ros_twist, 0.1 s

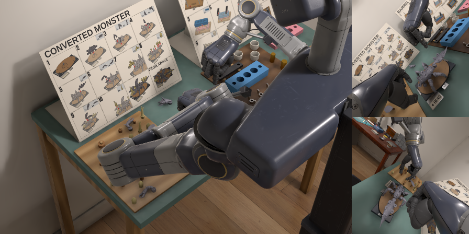R 471 -173 122, 0 22 -98, -7 97 22, 0, tips 21 44 81, 17 48 125, 6 43 74, -10 40 67, -23 38 60. L 410 -33 106, 10 3 -99, -95 28 -9, 19, tips 15 -23 124, 15 -71 125, 7 -43 74, -10 -40 66, -22 -39 59. Base. Camera -402 787 1345, 50 -46 -73, -66 -75 1

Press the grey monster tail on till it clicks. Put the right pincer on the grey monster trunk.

right_twist: {linear: {x: -0.082, y: 0.074, z: -0.071}, angular: {x: 0.28, y: 0.18, z: -0.56}}
right_gripper: {position: 0.000}
right_thumb: {thumb_x: 0.000, thumb_y: 0.000, thumb_z: 0.000}
right_index: {index_x: 0.000, index_y: 0.000, index_z: 0.000}
right_middle: {middle_x: 0.000, middle_y: 0.000, middle_z: 0.000}
right_ring: {ring_x: 0.000, ring_y: 0.000, ring_z: 0.000}
right_little: {little_x: 0.000, little_y: 0.000, little_z: 0.000}
left_twist: {linear: {x: -0.061, y: 0.265, z: 0.002}, angular: {x: 0.08, y: 0.38, z: -0.64}}
left_gripper: {position: 0.019}
left_thumb: {thumb_x: 0.000, thumb_y: 0.000, thumb_z: 0.000}
left_index: {index_x: 0.000, index_y: 0.000, index_z: 0.000}
left_middle: {middle_x: 0.000, middle_y: 0.000, middle_z: 0.000}
left_ring: {ring_x: 0.000, ring_y: 0.000, ring_z: 0.000}
left_little: {little_x: 0.000, little_y: 0.000, little_z: 0.000}
cmd_vel: {linear: {x: 0.000, y: 0.000}, angular: {z: 0.00}}
